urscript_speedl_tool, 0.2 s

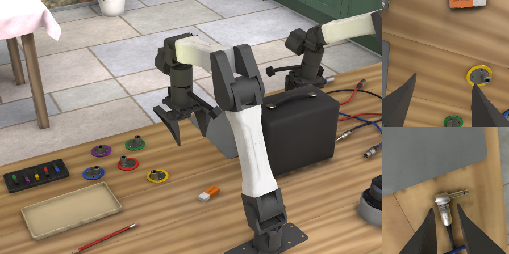R 299 899 1641, -12 97 22, -35 -25 90, 31. L -18 807 1268, -1 100 2, -85 0 -52, 75. Camera 924, -1 52 85, 100 2 0

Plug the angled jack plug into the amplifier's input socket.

speedl(in_tool([-0.005, -0.016, 0.037, 0.05, -0.02, 0.00]), a=5) # right
rq_move(150) # right
speedl(in_tool([0.000, 0.000, 0.000, 0.00, 0.00, 0.00]), a=5) # left
rq_move(0) # left
